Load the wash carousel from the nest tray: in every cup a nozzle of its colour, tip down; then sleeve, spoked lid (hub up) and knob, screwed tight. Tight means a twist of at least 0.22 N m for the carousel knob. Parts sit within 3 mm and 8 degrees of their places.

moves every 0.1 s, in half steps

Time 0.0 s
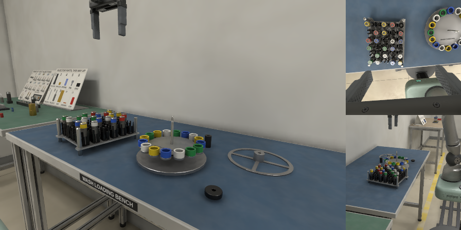C511 R448471400500600500584500446110e436437314

hold
R488502494500496500500
R473506486500492500500
R455508475500484500500
R441512468500476500500
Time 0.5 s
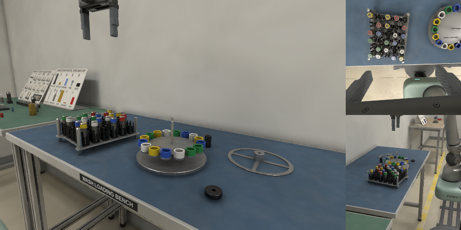C511 R441473396500600500589500454110e435436310

R432514464500474500500
R431514462500474500500
R443512467500478500500
R458508478500486500500
R477506489498492501500
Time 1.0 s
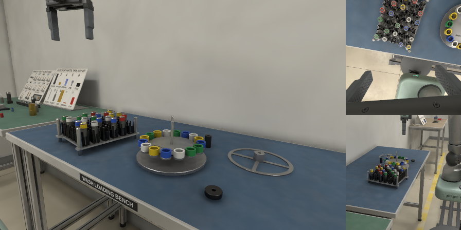C511 R426476388501600500596500472110e434434300

hold
hold
R500502500501500502460
R504522498500496500460
R507548497500492500460
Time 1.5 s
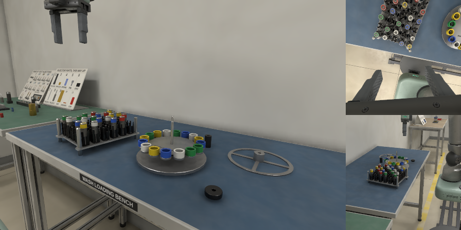C511 R426480388500600500597500475070e434434299

R509574496500488500460
R511590495500484500460
R514598496500480500486
R514598496502478499500
R513596494502478499500
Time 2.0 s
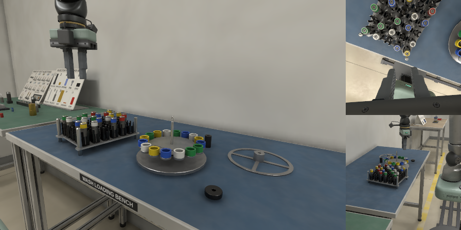C511 R429506386500600500600500493027e434434297

R513598494500480500500
R511598495500482500500
R509594496500482500500
R505574497500486500500
R504552498500490500500
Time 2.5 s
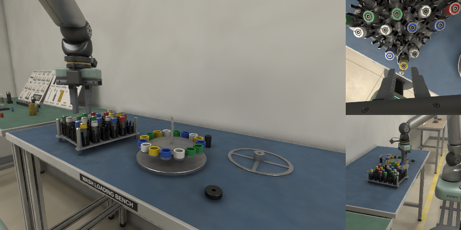C511 R432530385500600499600500509027e434434302

R502526499
R500508500
hold
hold
R500514500
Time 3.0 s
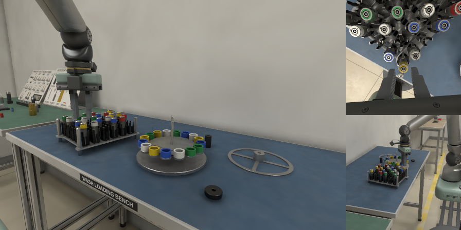C511 R432533385500600500599500510027e434435304

R500530500
R500534500
R500528500
R500520500
R500512500
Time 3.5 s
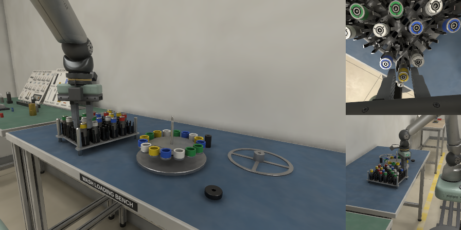C511 R432540385500600500599500510027e434435307

R500504500
hold
R500500500500500500473
R500500500
hold
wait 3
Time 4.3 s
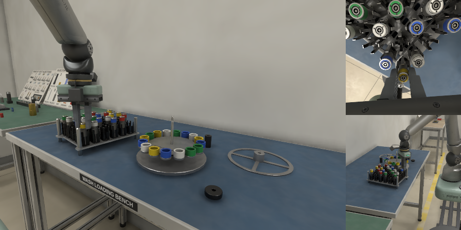C511 R432541385500600500599500510018e434435308

R500472500
R500442500
R502418499
R512404501
R538410500
